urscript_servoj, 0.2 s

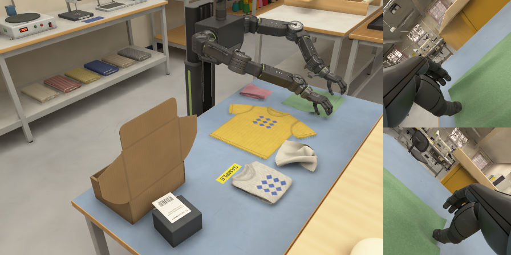R joints 89 19 -114 62 31 -34 86, 754 -105 23, 40 2 -92, 91 7 40, 41, tips 13 12 104, 18 66 105, 3 66 105, -11 66 102, -23 68 92. L joints 87 28 -109 73 25 -37 86, 730 130 25, 40 -4 -91, -91 7 -41, 41, tips 13 -12 104, 18 -66 105, 3 -66 105, -11 -67 102, -24 -68 92. Torso joints 611. Base. Camera 1201 -1581 882, -56 63 -55, 76 65 -4
servoj([1.5482, 0.3282, -1.9913, 1.0736, 0.5469, -0.5952, 1.4980]) # right
rq_move(125) # right
set_thumb([0.013, 0.012, 0.104]) # right
set_index([0.018, 0.066, 0.105]) # right
set_middle([0.003, 0.066, 0.105]) # right
set_ring([-0.011, 0.066, 0.102]) # right
set_little([-0.023, 0.068, 0.092]) # right
servoj([1.5162, 0.4818, -1.8957, 1.2665, 0.4389, -0.6519, 1.4935]) # left
rq_move(124) # left
set_thumb([0.013, -0.012, 0.104]) # left
set_index([0.018, -0.066, 0.105]) # left
set_middle([0.003, -0.066, 0.105]) # left
set_ring([-0.011, -0.067, 0.102]) # left
set_little([-0.024, -0.068, 0.092]) # left
set_torso([0.611])
set_base([0.000, 0.000, 0.0000])

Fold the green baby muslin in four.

servoj([1.5871, 0.3377, -2.0013, 1.1010, 0.6369, -0.6063, 1.4436]) # right
rq_move(108) # right
set_thumb([0.013, 0.007, 0.104]) # right
servoj([1.5580, 0.4850, -1.9084, 1.2824, 0.5320, -0.6625, 1.4367]) # left
set_middle([0.004, -0.066, 0.105]) # left
set_ring([-0.010, -0.066, 0.102]) # left
set_little([-0.023, -0.068, 0.092]) # left
